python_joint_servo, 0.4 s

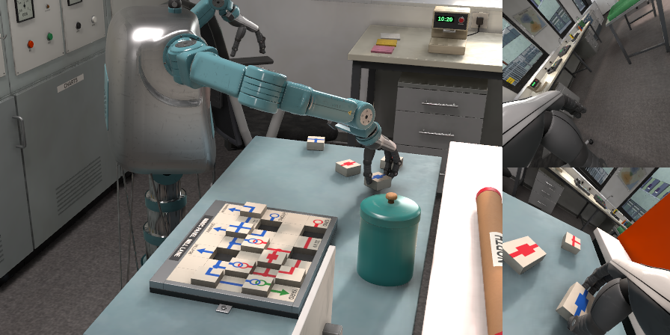R joints 104 72 -120 95 88 -32 5, 513 -399 40, 0 0 -100, 94 33 0, 46, tips 15 16 124, 21 76 125, 4 77 125. L joints 2 60 34 137 60 -106 37, 353 422 181, 0 0 -100, -97 -26 0, 96, tips 15 12 123, 21 -106 124, 4 -106 125. Torso joints 374. Base. Camera -210 -1995 789, 21 90 -39, 97 -23 1
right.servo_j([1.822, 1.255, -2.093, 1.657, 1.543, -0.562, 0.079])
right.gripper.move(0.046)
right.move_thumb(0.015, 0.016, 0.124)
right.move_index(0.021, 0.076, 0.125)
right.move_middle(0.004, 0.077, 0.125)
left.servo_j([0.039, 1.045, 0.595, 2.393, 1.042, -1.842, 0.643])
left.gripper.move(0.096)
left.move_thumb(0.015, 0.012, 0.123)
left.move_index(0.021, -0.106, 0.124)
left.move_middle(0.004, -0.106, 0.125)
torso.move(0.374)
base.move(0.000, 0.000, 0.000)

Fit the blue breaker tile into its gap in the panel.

right.servo_j([1.913, 1.478, -2.006, 1.782, 1.682, -0.758, -0.204])
right.gripper.move(0.030)
right.move_thumb(0.018, 0.051, 0.114)
right.move_index(0.020, 0.052, 0.119)
right.move_middle(0.004, 0.063, 0.122)
left.servo_j([0.039, 1.045, 0.595, 2.394, 1.043, -1.842, 0.643])
